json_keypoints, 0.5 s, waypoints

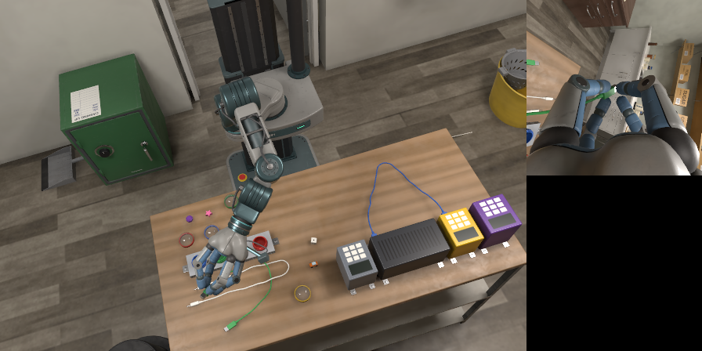R 744 -320 1078, 59 -69 -43, -34 -69 64, 21, tips 0 -22 157, 18 0 155, 0 18 155, -22 0 156. Base. Camera 1169 -155 2186, -53 4 -84, 26 96 -12
{"arm": {"points": [673.0, -237.4, 1129.3, 750.8, -305.5, 1065.0, 736.8, -333.8, 1091.4], "thumb": [0.0, -21.6, 157.1], "index": [17.6, 0.0, 155.5], "middle": [0.0, 18.5, 155.2], "ring": [-21.8, 0.0, 156.5]}, "base": [0.0, 0.0, 0.000]}

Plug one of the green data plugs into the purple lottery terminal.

{"arm": {"points": [671.4, -241.1, 1239.1, 760.2, -309.5, 1192.0, 746.3, -334.6, 1218.4], "thumb": [0.0, -19.6, 156.3], "index": [17.9, 0.0, 155.5], "middle": [0.0, 18.8, 155.3], "ring": [-19.1, 0.0, 155.3]}, "base": [-0.1, 0.0, 0.000]}
